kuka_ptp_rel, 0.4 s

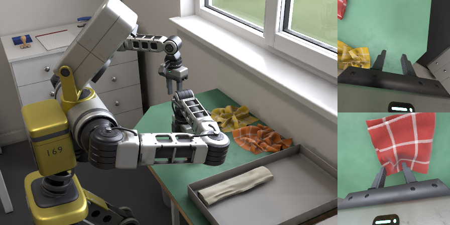R joints 78 16 -85 99 -101 92 83, 392 2 17, 0 2 -100, 0 -100 -2, 44. L joints 103 47 -97 96 99 -91 68, 468 228 122, 0 0 -100, -34 94 0, 42. Torso joints 302. Base. Camera -151 -1078 875, 35 79 -50, 90 -44 -5

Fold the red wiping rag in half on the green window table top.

R: PTP_REL {A1 0.51, A2 -0.12, A3 0.32, A4 0.28, A5 0.26, A6 0.48, A7 0.35}
R: GRIP(48.8)
L: PTP_REL {A1 0.02, A2 0.04, A3 0.01, A4 0.07, A5 0.00, A6 0.00, A7 0.03}
